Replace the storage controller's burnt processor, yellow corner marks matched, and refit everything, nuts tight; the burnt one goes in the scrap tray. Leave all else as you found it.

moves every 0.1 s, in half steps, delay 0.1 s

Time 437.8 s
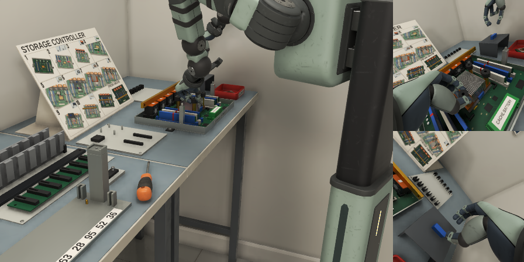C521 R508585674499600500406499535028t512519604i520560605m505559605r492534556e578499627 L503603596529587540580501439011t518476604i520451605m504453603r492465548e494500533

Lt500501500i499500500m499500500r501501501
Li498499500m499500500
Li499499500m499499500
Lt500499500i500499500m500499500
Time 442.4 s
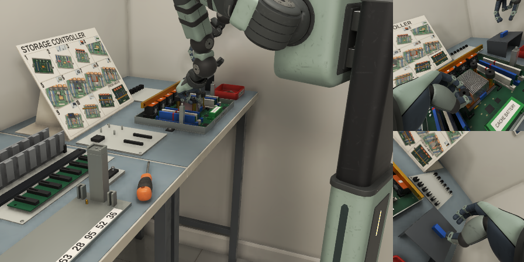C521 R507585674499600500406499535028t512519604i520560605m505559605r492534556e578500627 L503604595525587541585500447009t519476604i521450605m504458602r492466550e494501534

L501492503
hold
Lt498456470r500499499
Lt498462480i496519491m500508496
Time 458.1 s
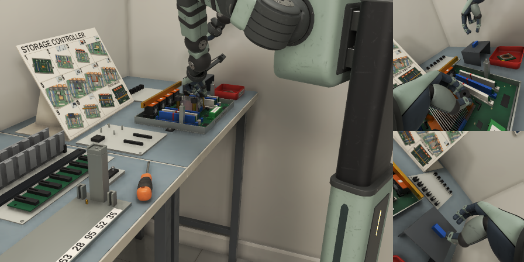C521 R507585674499600500406499535028t512519604i520560605m505559605r492534556e578499627 L509604614536587532566500425011t517478604i520452605m505457603r492466550e501503542

hold
Lt501455472m499515490r500499499
hold
Lt500462481i496520490m500512493
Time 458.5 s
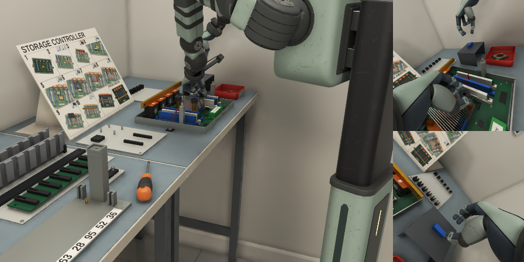C521 R508585674499600500406499535028t512519604i520560605m505559605r492534556e578499627 L509603614538587530561501421011t517478604i519452605m505457603r492465548e500504541

Lt499486497i499507498m500504498
Lt500501500i499500500m499500500r500501501
Li499499500m500499500
Lt500500499
Lt500500499i500500499m500500499
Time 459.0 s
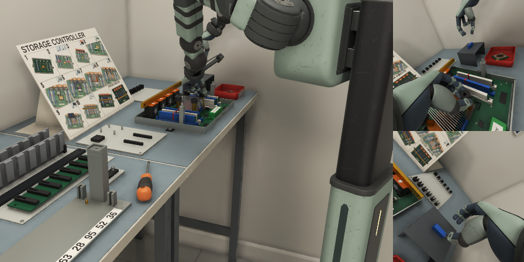C521 R507585674499600500406499535028t512519604i520560605m505559605r492534556e578499627 L509603614538587530561501421015t517480605i519449606m504455604r492466549e500503541

Lt500502499i500498499m500498499
Lt499505500i500493500m500491500r500500502
Lt497506500i500489499m501484500r500500504
Lt497505501i500489500m501480500r500500505
Lt497501501i500494500m501489501r500500504
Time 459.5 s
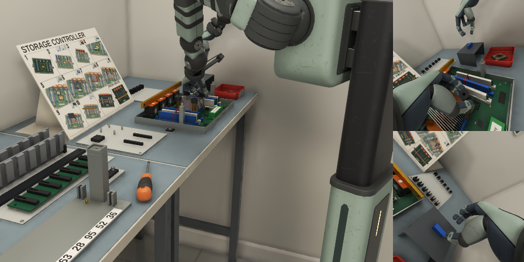C521 R508585674499600500406499535028t512519604i520560605m505559605r492534556e578499627 L510603614539587530561500421026t516484604i520443605m504447604r492466551e500503541

Lm501497501r500500503
Lt499498500
L501500496502492501500
L501500496500482500500
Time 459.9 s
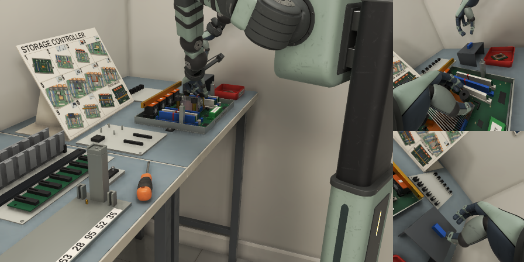C521 R508585674499600500406499535028t512519604i520560605m505559605r492534556e578500627 L510603614539587530561500421036t513485605i520437605m505437605r492466555e500503541

L504500495500466500500
L503500493500452500500
L503500493500448500500
L500500494500448500500m499499501
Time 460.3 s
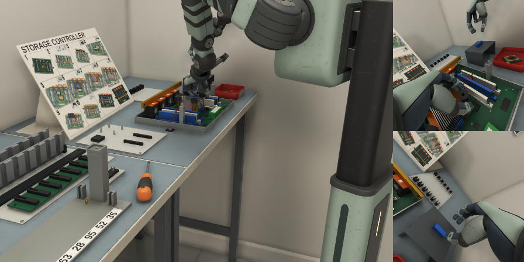C521 R508585674499600500406499535028t512519604i520560605m505559605r492534556e578500627 L510603614530587538578501437034t513484604i520437605m506438605r492466555e503503544

L502498494500460500500
L501498496500474500500
L501498496500486500500
Lm500500499
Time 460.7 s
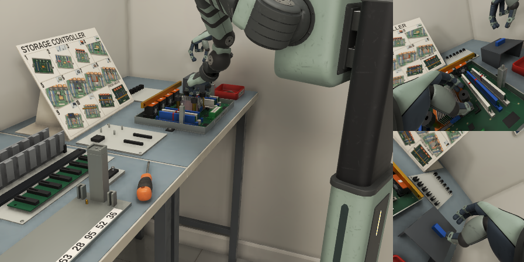C521 R508585674499600500406499535028t512519604i520560605m505559605r492534556e578500627 L510603614518587546593501463034t513484604i520437605m505437606r492466555e508506549

hold
hold
Lt499497500i500503500m500504500
L501500498t499495500i500505500
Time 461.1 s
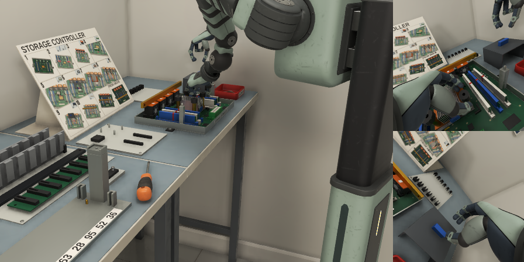C521 R508585674499600500406499535028t512519604i520560605m505559605r492534556e578500627 L510603614517587546594501465034t513484604i520437605m505437605r492466555e509506549

Lm500504500
Lt500496500i500505500m500505500
Lt500501500i500505500m500505500
Lt500501500i500505500
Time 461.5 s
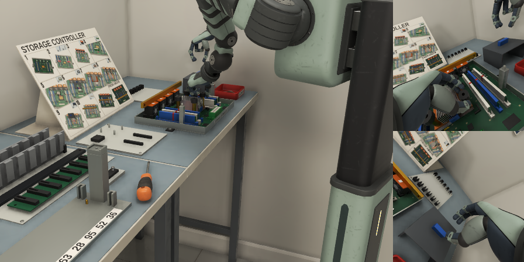C521 R508585674499600500406499535028t512519604i520560605m505559605r492534556e578500627 L510603614517587546594501465025t512480605i520443605m505443605r492466555e509506549

Li500505500m500505500
Li500505500m500505500
Li500505500m500505500
Li500505500m500505500
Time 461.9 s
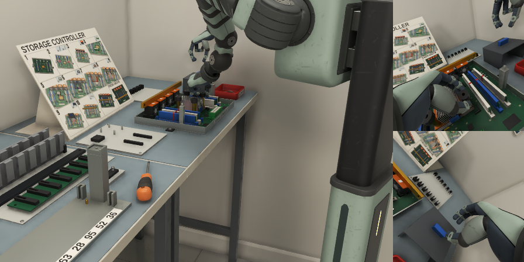C521 R508585674499600500406499535028t512519604i520560605m505559605r492534556e578500627 L510603614517587546594501465020t512481605i520449605m505448605r492466555e509506549

Li500502500m500505500
Lt500498500m500501500
Lt502479495i498510496m499508496r500500499
L503500497500504500500t505462484i497519491m499516490r500500497
L501500496500516500500t507454472i495525486m498522485
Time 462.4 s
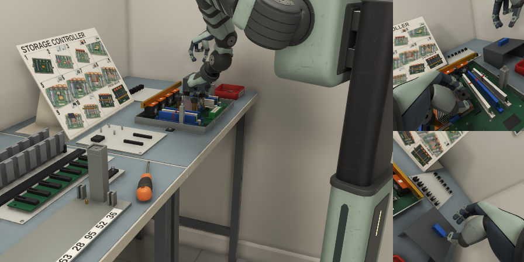C521 R508585674499600500406499535028t512519604i520560605m505559605r492534556e578500627 L510603614517587546593501464015t512479605i520451606m505452605r492466555e509506549

L497498497500528500500t507456473
L496498494500536500500t506456473i499527485m500522486r500500498
L497496497501538498500i496526486r500500498
L498496499501536498500t502456472m499520488r500500498
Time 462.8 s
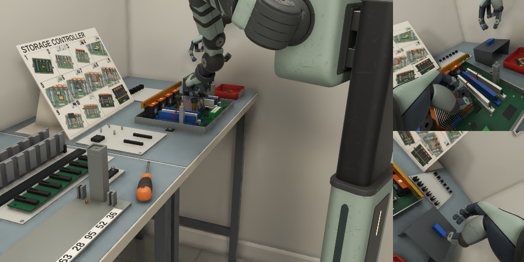C521 R507585674499600500406499535028t512519604i520560605m505559605r492534556e578499627 L510604614526587541584501445012t517477604i520452605m505454604r492466552e505504546

L500494500500538500500
L501494498500538500500t499455471i495524486m499517489r500500498
L501494498501536498500
L499494497501524498500
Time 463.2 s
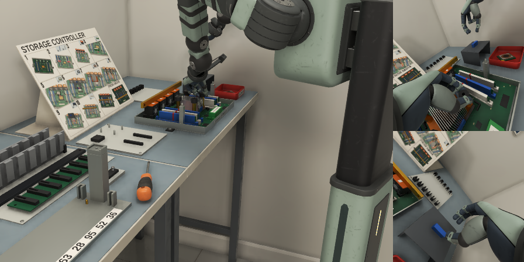C521 R508585674499600500406499535028t512519604i520560605m505559605r492534556e578499627 L510604615536587532566501425011t519477604i520452605m504455603r492466550e501503542

Lt497456472m499517490r500499498
L500494494
hold
Lt497463482i496519491m499514493
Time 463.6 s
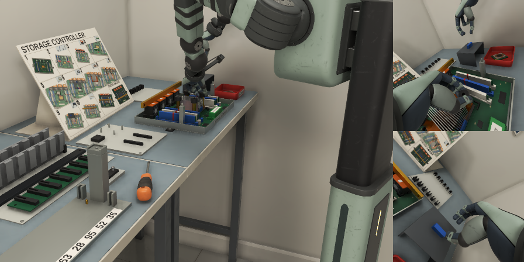C521 R508585674499600500406499535028t512519604i520560605m505559605r492534556e578499627 L510604615538587530561501420010t520477604i520452605m505455603r492465547e500504541

Lt497487497i499507498m500505498
Lt500501500i500499500m499500500r500500501
hold
Lt499500499m500500499
Lt499500499i500500499m500500499
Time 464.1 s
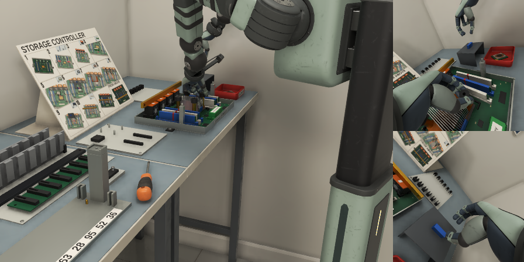C521 R507585674499600500406499535028t512519604i520560605m505559605r492534556e578499627 L510603614539587530560500420015t521479605i520450606m504453604r492465548e499504541

Lt499502499i500499499m501498499
Lt497504500i499493499m500492500r500501502
Lt494507500i500489499m501486500r500501504
Lt494505501i499488500m501485501r500501505
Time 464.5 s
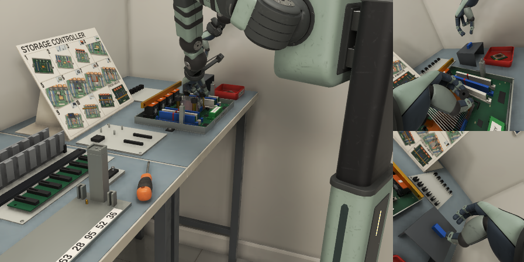C521 R508585674499600500406499535028t512519604i520560605m505559605r492534556e578499627 L510603614539587530560500420022t519482604i520446605m505448604r492466549e499504541

Lt495502500i500493500m500491501r500500505
Li500498501m500497501
L501498498502498501500t499499500r500500502
L501498496502490501500
